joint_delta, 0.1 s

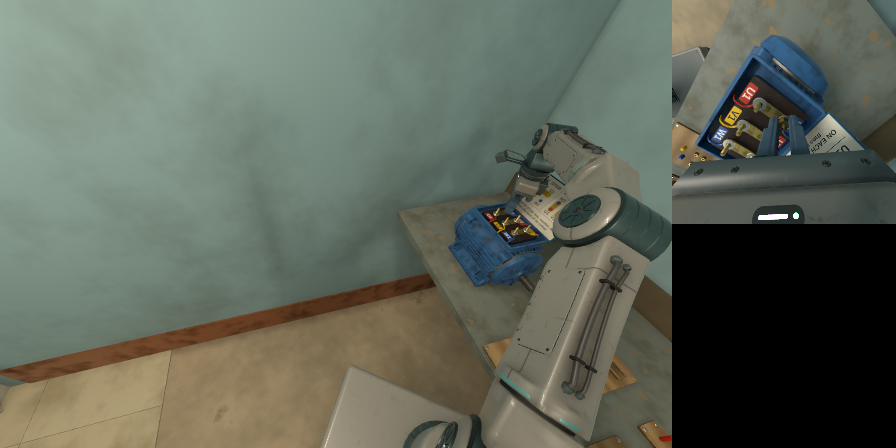R joints 17 57 26 49 -22 78 -78, 736 -83 207, 0 0 -100, 98 -17 0, 12. Torso joints 545. Base. Camera -3 181 749, 64 26 -73, 38 -92 0

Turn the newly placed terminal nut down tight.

R479489440507551487794488 B500500500
